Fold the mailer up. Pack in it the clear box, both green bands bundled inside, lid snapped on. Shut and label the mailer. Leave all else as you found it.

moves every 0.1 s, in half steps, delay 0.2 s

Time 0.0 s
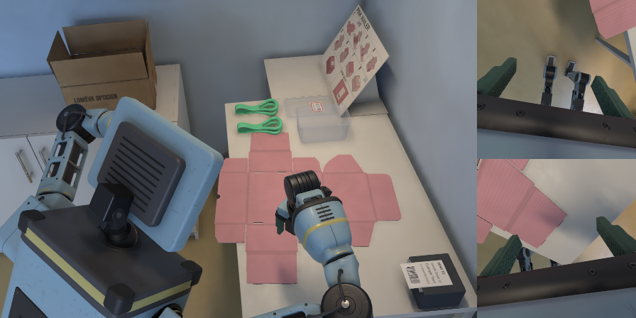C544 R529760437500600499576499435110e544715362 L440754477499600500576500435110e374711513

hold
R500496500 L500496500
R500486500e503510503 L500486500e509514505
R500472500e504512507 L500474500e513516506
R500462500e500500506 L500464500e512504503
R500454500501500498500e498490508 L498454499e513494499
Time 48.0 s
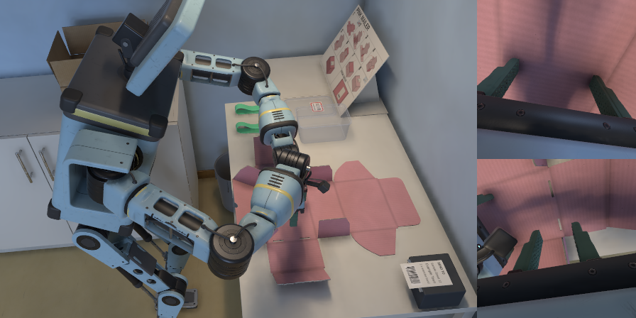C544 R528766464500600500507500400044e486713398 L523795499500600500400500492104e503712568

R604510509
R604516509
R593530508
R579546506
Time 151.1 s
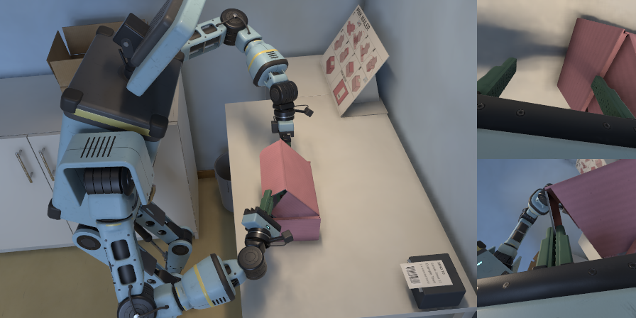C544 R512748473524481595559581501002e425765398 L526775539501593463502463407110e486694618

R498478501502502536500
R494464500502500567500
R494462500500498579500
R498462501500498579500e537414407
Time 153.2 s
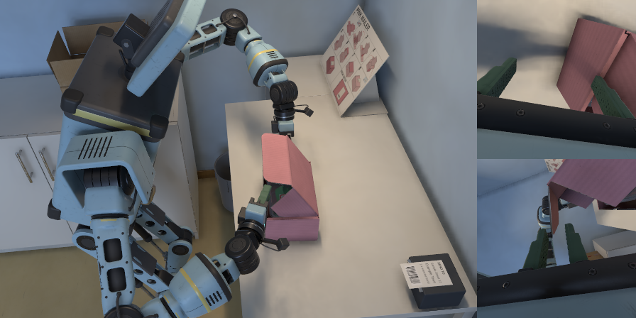C544 R510736463532503595491600500026e426742371 L527775539501593463503463407110e486695618

hold
R507488498473486501500e542464485
R514476496445474503500e584446484
R522472490434474504500e601448498
R520476489439476503500
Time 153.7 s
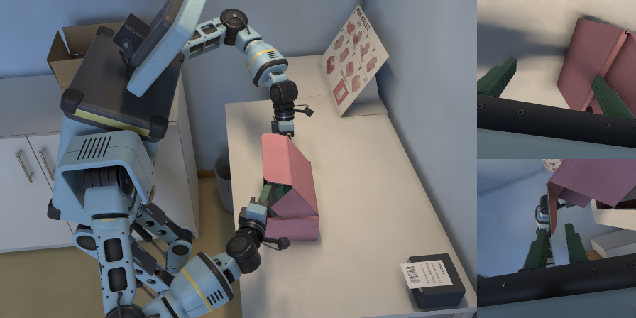C544 R511734462525515596492599486026e435736369 L527775539501593463503463407110e486694618

R518474488441476504500
R518474487441474504500
R517476499443466496500
R510484530448448477500
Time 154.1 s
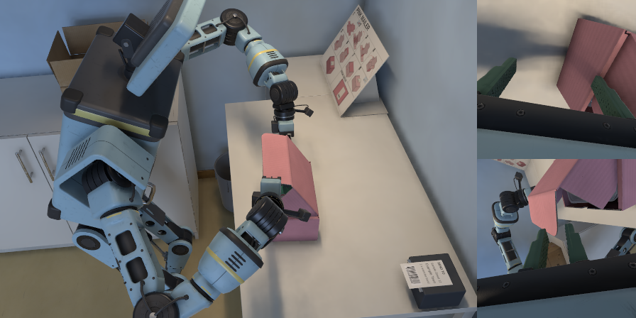C544 R514729460509552585495585448026e451728371 L527775539501593463503463407110e486694618

R504494557455430462540
R503498570458422459540
R505498568458420459540e587450589
R507496569458420459536e574422582
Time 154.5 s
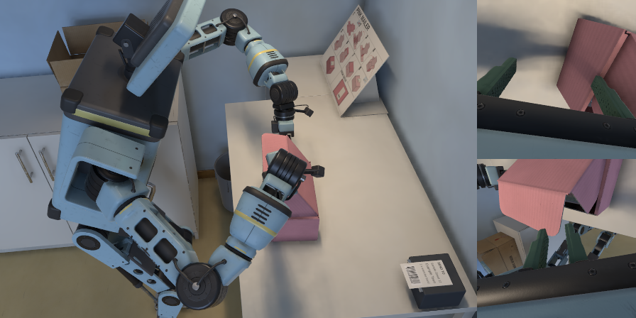C544 R516726466493581558530557424026e474719384 L527775539501593463503463407110e486694618

R509494569460422457500e560400573
R512494568460422457500e549394576
R514494568460424459500e539404582
R515494573463428462500e530416592
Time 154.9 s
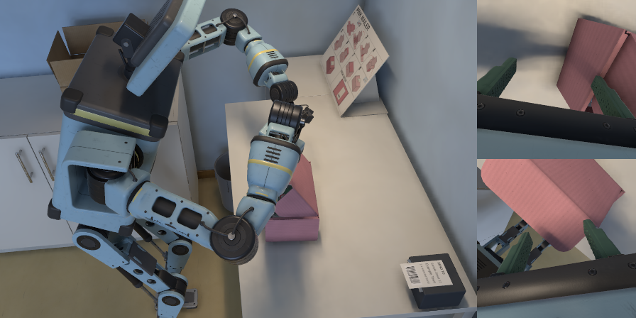C544 R518725481495597526583518447076e491703402 L527775539501593463502463407110e486694618

R515500579471442471500e522442596
R512518589484470485500
R506540581
R495554546
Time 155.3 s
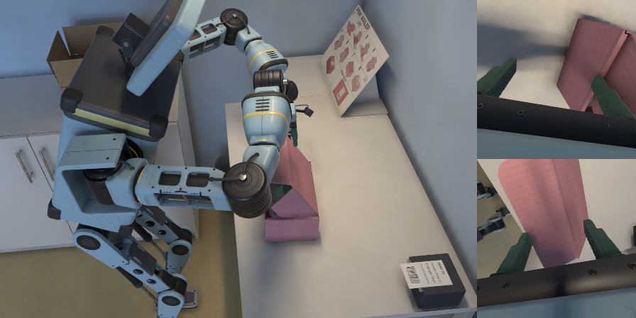C544 R521723496515599501599485496076e498685422 L527775539501593463503463407110e486694618

R488560513502500499500
R488560499503500497500
R494560498
R502554499501500496500
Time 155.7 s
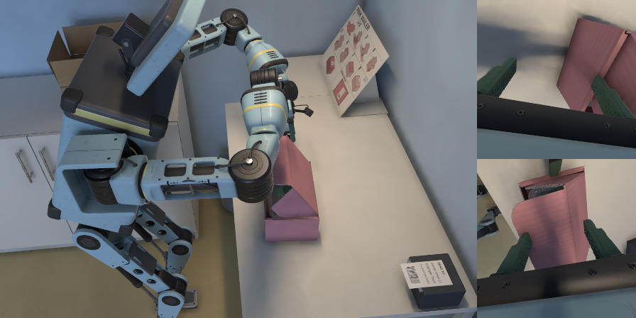C544 R520734507518598499598482501076e499690432 L527775539501593463502463407110e486694618

R508550500500500494500
R509550498
R506552500501500496500
R506552500e499520498
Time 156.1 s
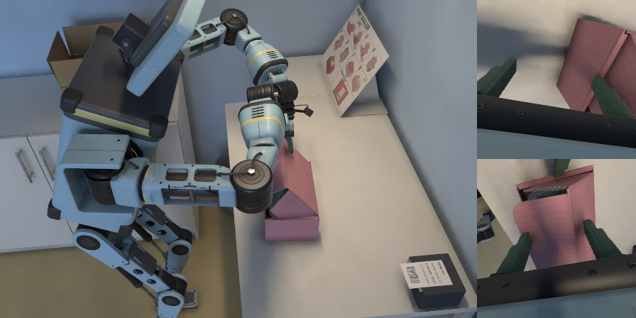C544 R519745507521598500598479500076e499696431 L527775539501593463503463407110e486694618

R506548500500500500500
R515538500499500504500
R516528501
R512514501499500502500
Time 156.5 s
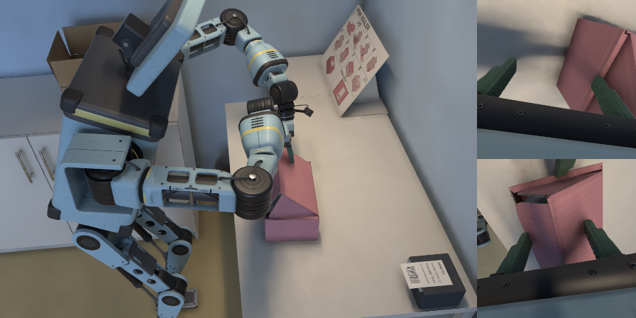C544 R520756507522598500598478500076e499701430 L527775539501593463503463407110e486694618

hold
R502504501
hold
R504506501
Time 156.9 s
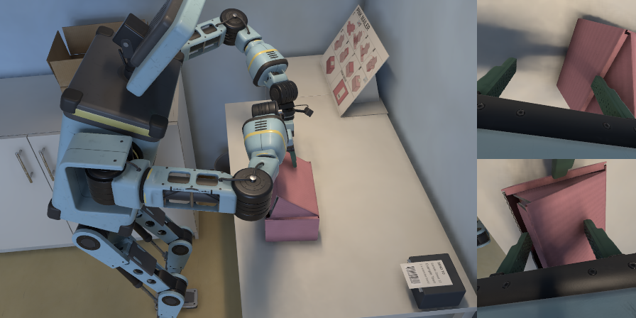C544 R522759507520598500598480500076e499703431 L527775539501593463503463407110e486694618

R506512500502500494500
R506518500502500486500
R504522499501500484500
R494514500499500487500
R475500499500500500500
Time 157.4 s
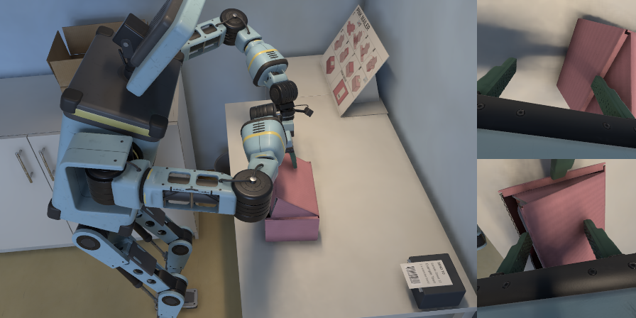C544 R523761507525597500597475500076e499704430 L527775539501593463503463407110e486694618

R463490500501500513500
R460490501499500516500
R462500502499500516500
R464510502499500516500
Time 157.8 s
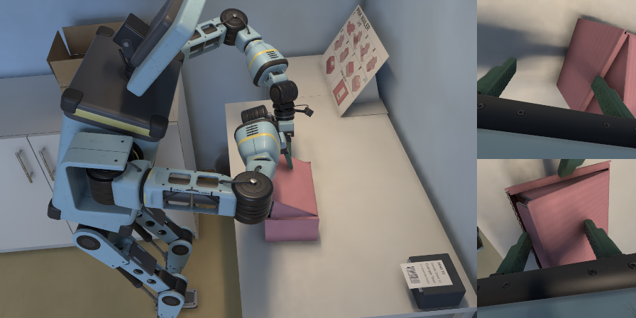C544 R518761507527596500596473500076e499704430 L527775539501593463503463407110e486694618

R471518500499500516500
R479528500499500516500
R487532501500500515500
R493534502501500511500
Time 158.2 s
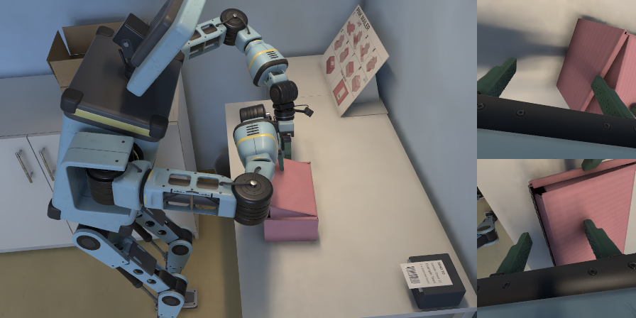C544 R511762507517599500599483500076e498706430 L527775539501593463502463407110e486694618

R498532501500500506500e498512499
R500526500
R500520500
R500514500
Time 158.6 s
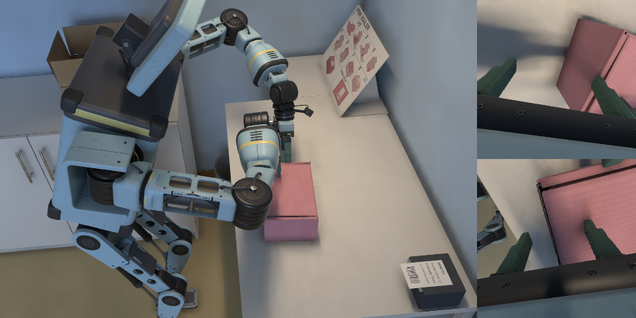C544 R510769507509600500600491500076e498710430 L527775539501593463502463407110e486694618

R500510500
hold
hold
R503466497 L498474516
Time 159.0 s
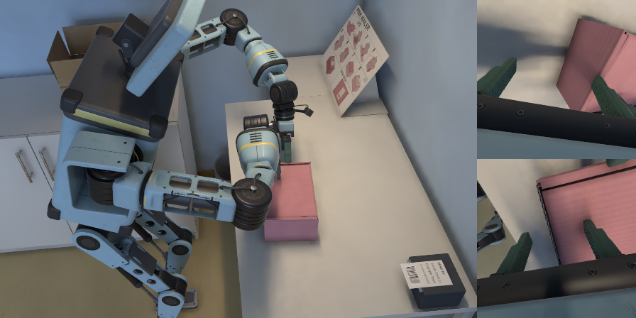C544 R510771507510599500599490500076e498711430 L527775539501593463503463407110e486694618

R509428490 L499440527506506500460
R531428465 L500428515507532490460
R551462438500500500500 L497444497507562481460e504472493
R569490420500500492500 L498458479509578477460e513476483
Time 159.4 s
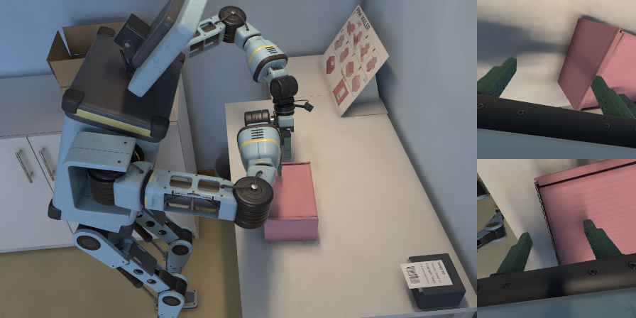C544 R511763506509600500600491500076e498707429 L527769542501594465501465406106e484692620

R574506417501498482460 L501468469507582475460e520484474
R575510420501498473460 L498474464507584475460e523488469
R574510421502498470465 L496474462507584475460e524488467
R575508420501498469500 L498474462507584477467e521488469
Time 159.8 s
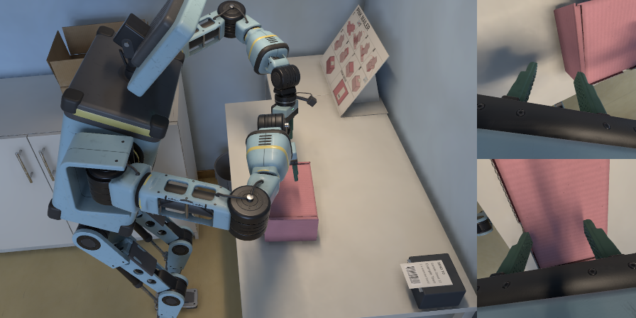C544 R524759491515599500599485500069e496704416 L526759538498595470449473418048e486687618

R576510418500498471500 L498478462507582477500e522490467
R577510420501498469500 L499478460505582474500e520488468
R575512420502498470500 L498480462505578476500e517488470
R575506420502498470500 L500484477504550485500e513492477
